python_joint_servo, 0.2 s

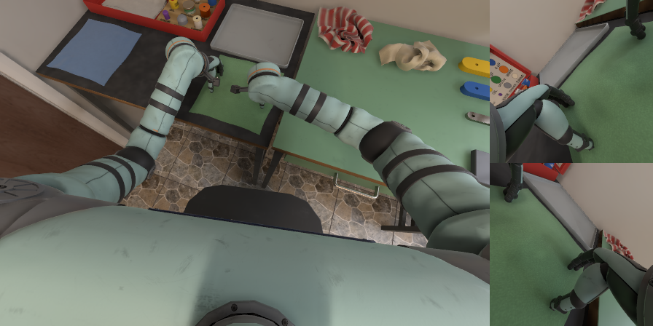R joints 56 15 -60 86 47 -108 117, 514 3 12, 1 0 -100, 98 -22 1, 61, tips 13 1 104, 18 69 105, 3 80 105. L joints 30 16 -11 93 41 -87 34, 558 181 12, 2 0 -100, -98 21 -2, 65, tips 12 2 104, 18 -71 105, 3 -80 105. Torso joints 252. Base. Head 8 66. Camera 107 9 548, 29 6 -95, 14 -99 -2
right.servo_j([0.971, 0.269, -1.046, 1.500, 0.816, -1.893, 2.036])
right.gripper.move(0.061)
right.move_thumb(0.013, 0.001, 0.104)
right.move_index(0.018, 0.069, 0.105)
right.move_middle(0.003, 0.080, 0.105)
left.servo_j([0.519, 0.283, -0.188, 1.623, 0.720, -1.525, 0.597])
left.gripper.move(0.065)
left.move_thumb(0.012, 0.002, 0.104)
left.move_index(0.018, -0.071, 0.105)
left.move_middle(0.003, -0.080, 0.105)
torso.move(0.252)
base.move(0.000, 0.000, 0.000)
head.move(0.140, 1.152)

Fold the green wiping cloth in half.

right.servo_j([0.972, 0.269, -1.047, 1.488, 0.820, -1.879, 2.027])
right.gripper.move(0.029)
right.move_thumb(0.014, 0.026, 0.103)
right.move_index(0.018, 0.055, 0.103)
right.move_middle(0.003, 0.072, 0.105)
left.servo_j([0.520, 0.283, -0.191, 1.605, 0.716, -1.510, 0.589])
left.gripper.move(0.031)
left.move_thumb(0.013, -0.024, 0.104)
left.move_index(0.018, -0.056, 0.103)
left.move_middle(0.003, -0.071, 0.105)
